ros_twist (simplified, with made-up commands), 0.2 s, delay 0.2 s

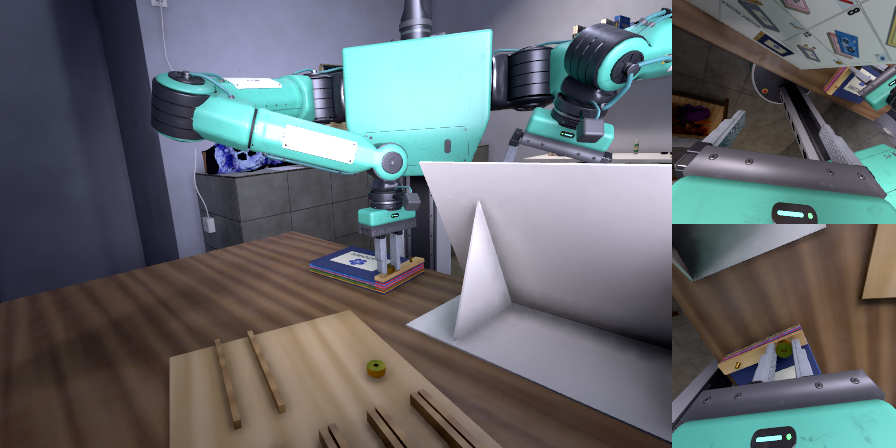R 319 -44 51, 0 0 -100, 72 -69 0, 24. L 343 218 206, -40 -23 -89, -20 -92 33, 110. Base. Camera 1034 52 312, -94 -27 -23, -26 96 -7

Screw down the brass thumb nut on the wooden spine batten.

right_twist: {linear: {x: -0.001, y: -0.004, z: -0.015}, angular: {x: 0.04, y: 0.01, z: -0.69}}
right_gripper: {position: 0.000}
left_twist: {linear: {x: 0.000, y: 0.000, z: 0.000}, angular: {x: 0.00, y: 0.00, z: 0.00}}
left_gripper: {position: 0.110}
cmd_vel: {linear: {x: 0.000, y: 0.000}, angular: {z: 0.00}}
